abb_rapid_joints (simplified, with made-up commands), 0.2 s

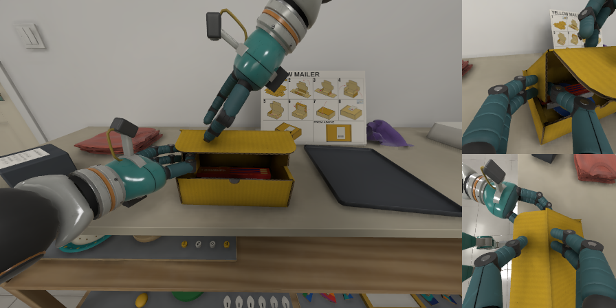R joints 98 51 -86 105 101 -42 69, 460 31 976, 9 58 -81, 99 -2 10, 37, tips 0 -27 146, 12 26 147, -12 27 147. L joints 14 32 -32 123 -16 -37 134, 489 101 903, 91 -37 -19, -38 -93 -1, 7, tips 0 15 145, 12 -10 146, -12 -8 145. Torso joints 477. Base. Head 0 28. Camera 199 0 1059, 88 0 -47, 0 -100 0
T_ROB_R: MoveAbsJ [97.7,51.4,-85.6,104.8,101.4,-42.3,68.8], v10, fine, tool0;
T_ROB_R: g_MoveTo 36.6;
T_ROB_R: Set_thumb [0.0,-27.2,145.5];
T_ROB_R: Set_index [11.5,26.2,146.6];
T_ROB_R: Set_middle [-11.5,26.6,146.6];
T_ROB_L: MoveAbsJ [13.6,31.8,-32.5,122.9,-16.3,-36.9,133.9], v10, fine, tool0;
T_ROB_L: g_MoveTo 7.0;
T_ROB_L: Set_thumb [0.0,15.2,144.6];
T_ROB_L: Set_index [11.5,-9.6,146.0];
T_ROB_L: Set_middle [-11.5,-8.3,145.2];
Set_torso [477.4];
Set_base [0.0,0.0,0.0];
Set_head [-0.1,27.9];

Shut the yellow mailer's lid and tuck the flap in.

T_ROB_R: MoveAbsJ [97.6,51.3,-85.6,104.7,101.5,-42.3,68.7], v10, fine, tool0;
T_ROB_R: g_MoveTo 35.8;
T_ROB_R: Set_thumb [0.0,-26.5,145.4];
T_ROB_R: Set_index [11.5,26.5,146.7];
T_ROB_R: Set_middle [-11.5,25.0,146.4];
T_ROB_L: MoveAbsJ [13.6,32.0,-32.5,123.3,-16.2,-37.3,133.8], v10, fine, tool0;
T_ROB_L: g_MoveTo 36.0;
T_ROB_L: Set_thumb [0.0,27.2,144.6];
T_ROB_L: Set_index [11.5,-26.6,146.0];
T_ROB_L: Set_middle [-11.5,-25.3,146.2];
Set_base [0.2,0.1,0.0];
